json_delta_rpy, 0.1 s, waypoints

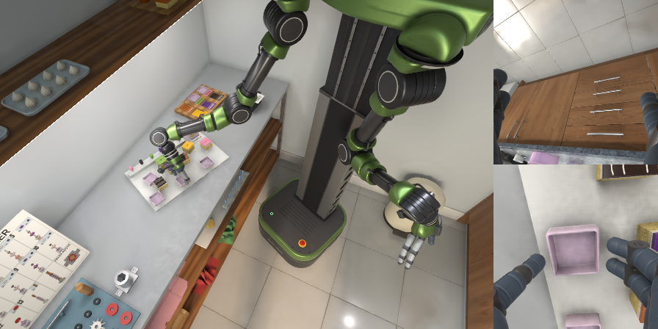R 553 -364 45, 0 1 -100, 3 -100 -1, 61, tips 0 -40 145, 12 38 146, -12 38 147. L 175 521 214, 21 37 -90, -97 16 -16, 126, tips 0 75 145, 12 -74 147, -12 -74 147. Base. Camera 773 397 1119, -37 -46 -81, -75 66 -3

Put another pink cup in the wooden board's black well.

{"right": {"position": {"x": -0.2, "y": 0.3, "z": -10.5}, "rotation": {"roll": -0.2, "pitch": -0.3, "yaw": 0.9}, "grip": 0.41, "thumb": {"thumb_x": 0.0, "thumb_y": 5.0, "thumb_z": 0.0}, "index": {"index_x": 0.0, "index_y": -5.0, "index_z": 0.0}, "middle": {"middle_x": 0.0, "middle_y": -5.0, "middle_z": 0.0}}, "left": {"position": {"x": -0.2, "y": -0.2, "z": 0.3}}, "base": {"forward": -0.1, "left": -0.1, "turn_left": 0.1}}
